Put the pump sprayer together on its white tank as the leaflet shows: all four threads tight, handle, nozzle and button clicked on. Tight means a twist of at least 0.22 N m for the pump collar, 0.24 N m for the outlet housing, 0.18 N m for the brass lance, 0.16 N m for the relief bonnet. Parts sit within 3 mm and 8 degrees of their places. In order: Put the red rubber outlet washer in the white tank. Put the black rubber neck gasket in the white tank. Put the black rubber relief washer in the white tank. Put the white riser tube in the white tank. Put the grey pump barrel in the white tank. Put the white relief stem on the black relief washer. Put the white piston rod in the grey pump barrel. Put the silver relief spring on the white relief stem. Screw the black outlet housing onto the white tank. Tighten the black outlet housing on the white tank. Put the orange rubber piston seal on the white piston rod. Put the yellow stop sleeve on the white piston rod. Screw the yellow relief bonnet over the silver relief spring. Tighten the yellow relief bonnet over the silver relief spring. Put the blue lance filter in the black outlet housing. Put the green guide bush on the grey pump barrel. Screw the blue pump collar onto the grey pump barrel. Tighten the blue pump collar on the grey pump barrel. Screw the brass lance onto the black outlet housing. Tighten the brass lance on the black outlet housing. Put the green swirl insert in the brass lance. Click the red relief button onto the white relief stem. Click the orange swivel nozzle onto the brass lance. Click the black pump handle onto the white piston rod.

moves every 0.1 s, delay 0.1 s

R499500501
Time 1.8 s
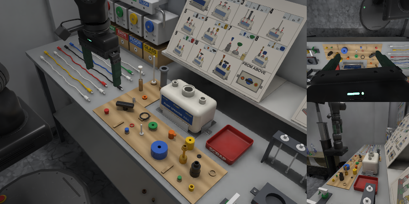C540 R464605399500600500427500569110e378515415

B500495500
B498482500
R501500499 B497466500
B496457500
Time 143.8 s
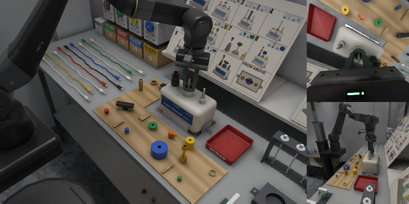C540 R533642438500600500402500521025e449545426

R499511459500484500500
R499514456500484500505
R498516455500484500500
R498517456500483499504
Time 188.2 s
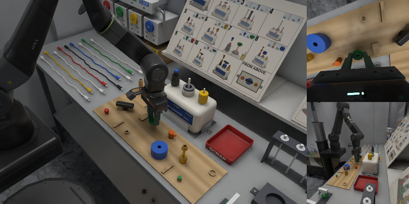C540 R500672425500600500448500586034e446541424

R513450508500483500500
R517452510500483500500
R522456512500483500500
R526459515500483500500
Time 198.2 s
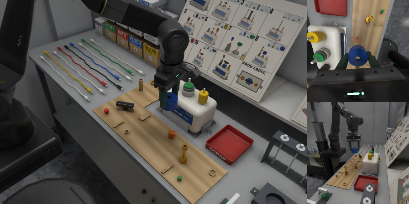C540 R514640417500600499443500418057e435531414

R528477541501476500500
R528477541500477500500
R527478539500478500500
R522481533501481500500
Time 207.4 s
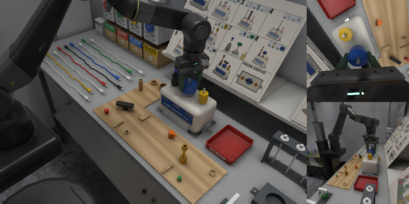C540 R533647443500600500407500464057e451547429

hold
R499499500500500500493
R499499500500500500504
hold
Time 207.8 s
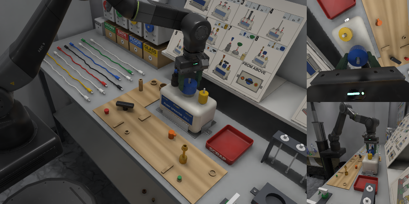C540 R533647443500600500407500464057e451547429

hold
hold
hold
hold
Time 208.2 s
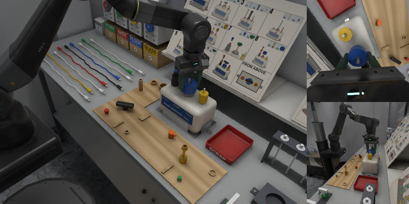C540 R533647443500600500407500464057e451547429

R499499500500523500500
R499499500500546500500
R499499500500555500500
R499499500500555500500
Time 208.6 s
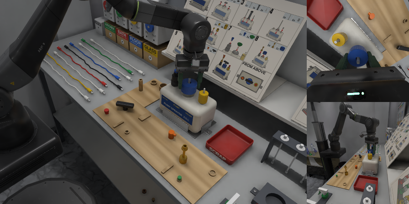C540 R533647443500600500400500506057e451547429

R499499500500555500500
R499499500500555501500
R499499500500555501500
R499499500500556501500
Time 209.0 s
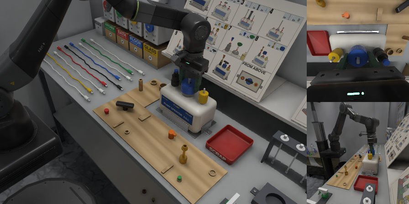C540 R533648443500600500443500582057e451547429

R499499500500556500500
R499499500500555500500
R499499500500555500500
R499499500500555500500
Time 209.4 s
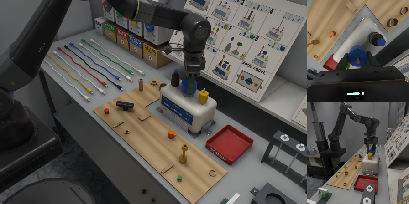C540 R533648443500600500521500598057e451548429

R499499500500555500500
R499499500500556500500
R499499500500556500500
R499499500500555500500
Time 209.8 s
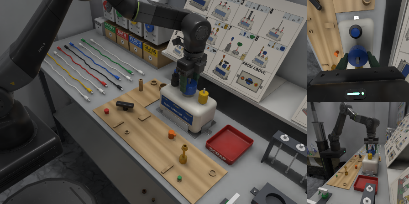C540 R533648443500600500580500560057e451548429

R499499500500555500500
R499499500500556500500
R499499500500556500500
R499499500500555500500
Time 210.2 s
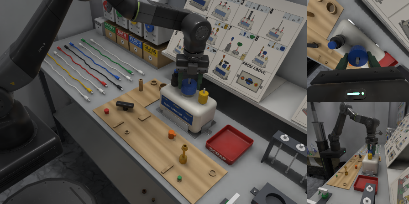C540 R533648443500600500598500483057e451548429

R499499500500555500500
R499499500500552500514
R499499500500533500509
R499499500500512500500
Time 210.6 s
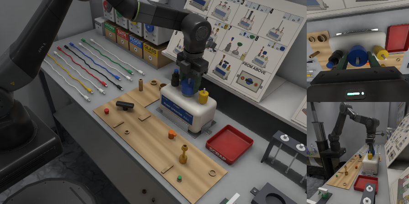C540 R533648443500600500557500418057e451548429

hold
hold
hold
R498499500500496500500
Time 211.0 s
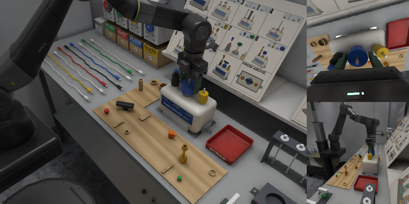C540 R533648443500600500556500417066e451548429

R499499500500478500500
R499499500500457500500
R499499500500447500500
R498499500500445500500
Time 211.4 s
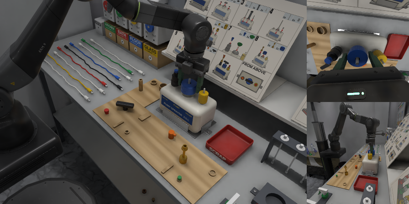C540 R533648443499600500590500456066e452548429

R498499500501444500500
R499499500501444500500
R499499500500445500500
R499499500500445500500
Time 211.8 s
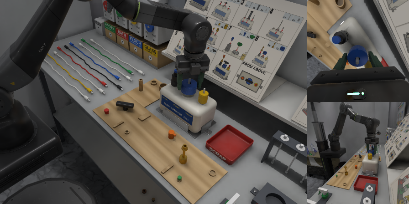C540 R533648443499600500593501536066e452548429

R498499500500445500500
R499499500500445500500
R499499500500445500500
R499499500501445500500
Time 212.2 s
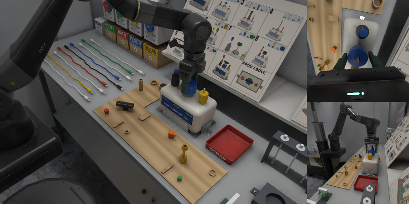C540 R533648443500600499548501588066e451548429

R498499500501444500500
R498499500500444499500
R499499500500445499500
R499499500500445500500
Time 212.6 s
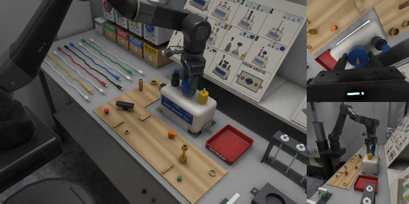C540 R533648443500600500468500595066e451548429

R499499500500445500500
R498499500500445500500
R498499500500445500500
R499499500500445500500
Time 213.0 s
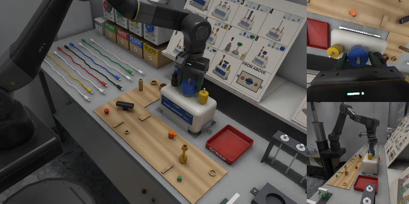C540 R533648443500600500406500533066e451548429

R499499500500444500500
R499499500500448499500
R499499500500467499500
hold
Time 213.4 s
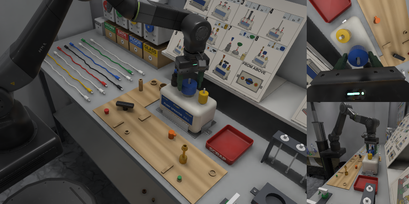C540 R533648443500600500405500468066e451548429

hold
R498499500500500500493
hold
hold
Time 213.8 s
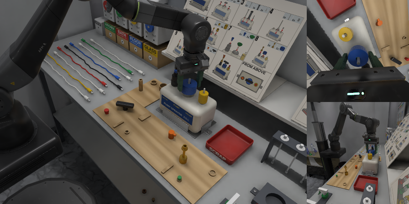C540 R533648443500600500407500464066e451548429

hold
hold
R499499500500500500493
hold
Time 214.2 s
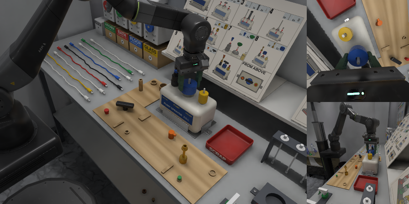C540 R533648443500600500407500464057e451548429

hold
R499499500500504500500
R499499500500523500493
R499499500500543500504
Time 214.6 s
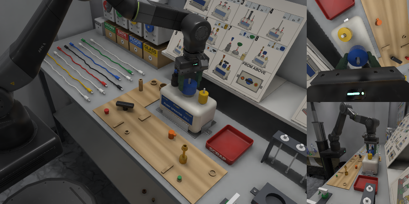C540 R533648443500600500403500477057e451548429

R499499500500553500500
R499499500500555500500
R499499500500556500500
R499499500500556500500
